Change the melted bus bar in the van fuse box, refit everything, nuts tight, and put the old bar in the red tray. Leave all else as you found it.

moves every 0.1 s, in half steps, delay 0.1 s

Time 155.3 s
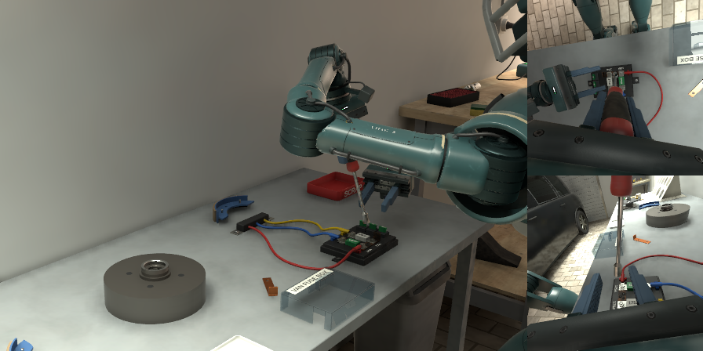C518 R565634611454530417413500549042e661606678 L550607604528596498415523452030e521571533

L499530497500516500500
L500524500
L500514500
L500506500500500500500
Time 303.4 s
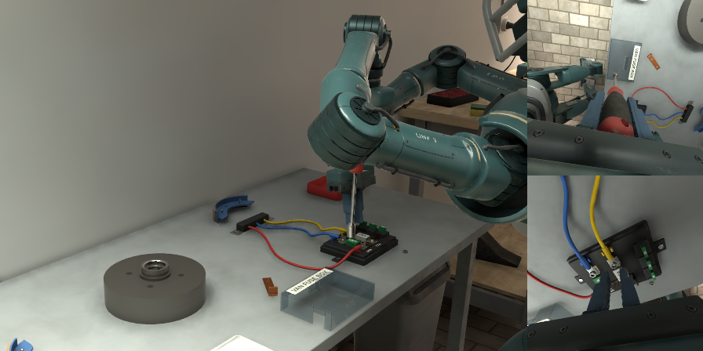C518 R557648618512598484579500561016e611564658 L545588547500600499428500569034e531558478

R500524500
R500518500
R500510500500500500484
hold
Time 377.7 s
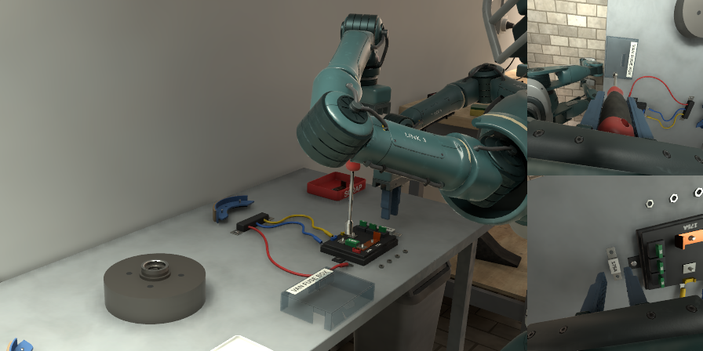C518 R581652639500600500437500423028e642577676 L544588550500600499431500572034e527559482

hold
hold
R498506499
R498514499
R500524500
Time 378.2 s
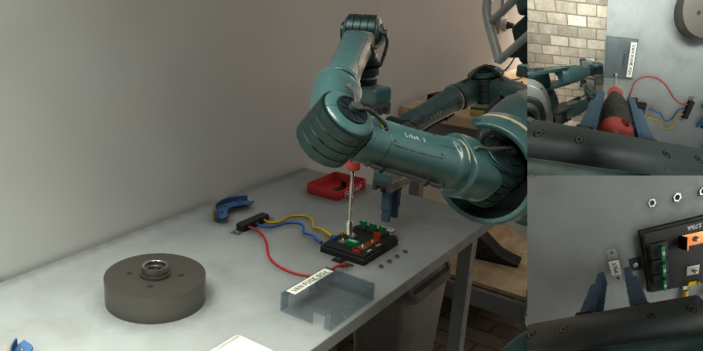C518 R581653639500600500437500423028e642578676 L544588550500600499431500572034e527559482

R502530501
R502530501
R500526500
R500518500
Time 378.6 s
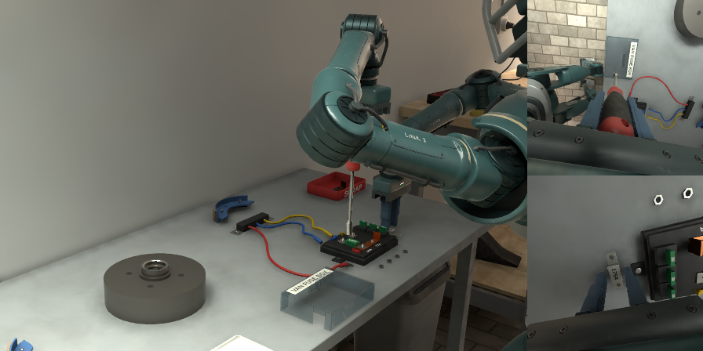C518 R581659639500600500437500423028e641581676 L544588550500600499431500572034e527559482

R500508500
R500502500
hold
R500500500500500500482
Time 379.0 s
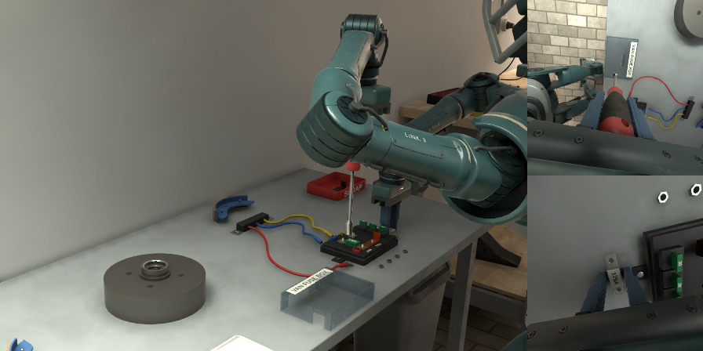C518 R581661639500600500436500423028e641582676 L544588550500600499431500572034e527559482

hold
hold
hold
hold
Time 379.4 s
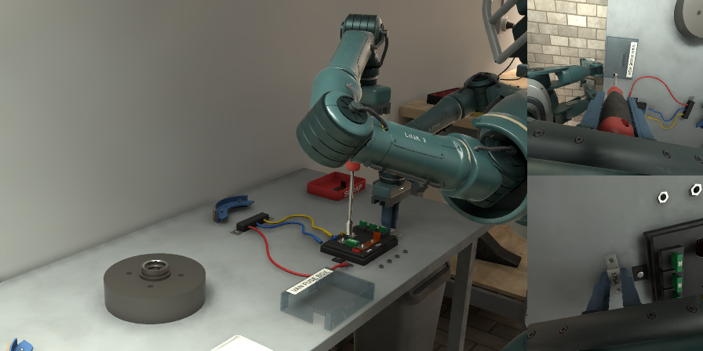C518 R581661639500600500436500423017e641582676 L544588550500600499431500572034e527559482

hold
R500492500500500500504
R500482500
R500466500
R498454499
R492452492
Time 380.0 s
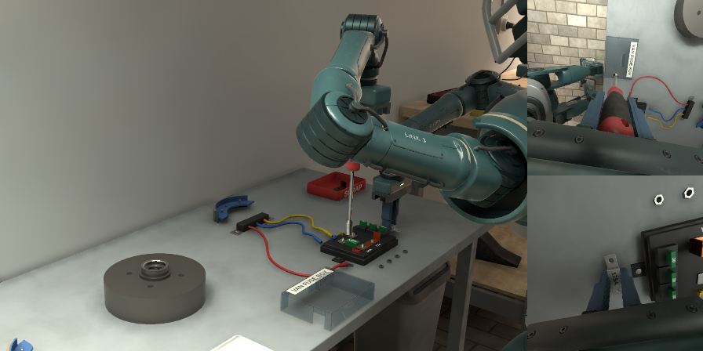C518 R581657639500600500437500423017e642580676 L544588550500600499431500572034e527559482

R482458481
R466472459e453482482
R450484439e429486469
R441494426
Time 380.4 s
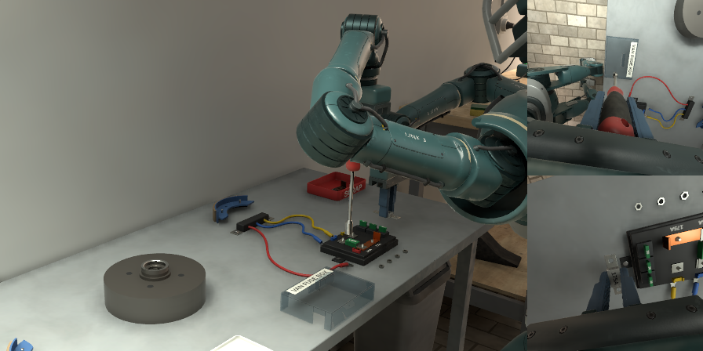C518 R577648635500600500437500423017e637576674 L544588550500600499431500572034e527558482

R437502424
R448510435
R462514453
R479516473
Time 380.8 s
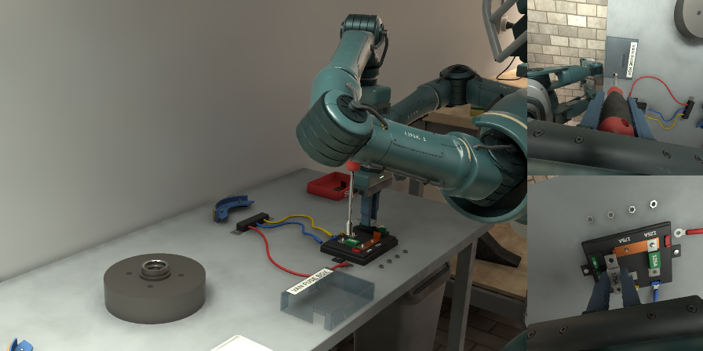C518 R564649619501600501437501423017e620576665 L544588550500600499431501572034e527558482

R491514490
hold
R500504500
hold
